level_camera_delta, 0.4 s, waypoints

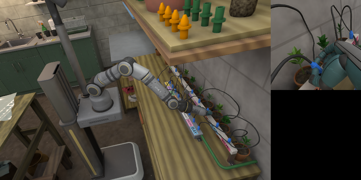R 322 696 663, 75 50 43, 52 -4 -86, 1, tips 11 29 89, 16 48 92, 6 37 53. Base. Camera 814, -8 60 80, 99 13 0

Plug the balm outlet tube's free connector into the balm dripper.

R499513501500500500499t506517490i504481485m500500500 B500500500
